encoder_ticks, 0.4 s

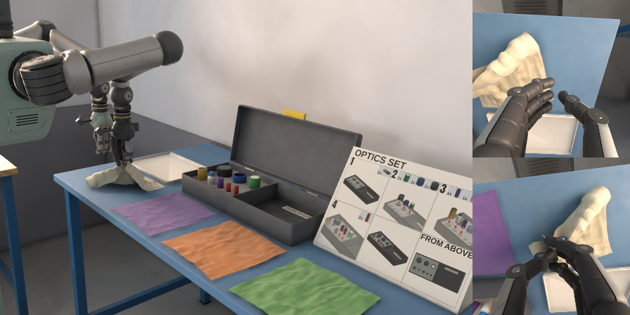R joints 103 9 -110 110 -69 6 104, 419 5 112, -1 0 -100, 8 100 0, 0, tips 0 -2 142, 23 -1 144, 0 14 148, -23 -1 143. L joints 107 39 -117 123 -69 2 77, 429 177 113, 0 -1 -100, 8 100 -1, 6, tips 0 20 145, 23 -4 147, 0 -4 147, -23 -4 146. Torso joints 788. Base. Camera -426 -1441 647, 66 69 -30, 73 -69 2
3218,2152,799,3300,1261,2118,3233,0,0,-2,142,23,-1,144,0,14,148,-23,-1,143,3266,2493,714,3451,1267,2076,2921,6,0,20,145,23,-4,147,0,-4,147,-23,-4,146,788,0,0,2048

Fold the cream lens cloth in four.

3216,2153,799,3306,1261,2114,3238,0,0,7,138,23,-2,144,0,-1,143,-23,-1,143,3265,2494,714,3455,1267,2073,2924,11,0,16,145,23,-15,147,0,-15,147,-23,-15,146,788,0,0,2048
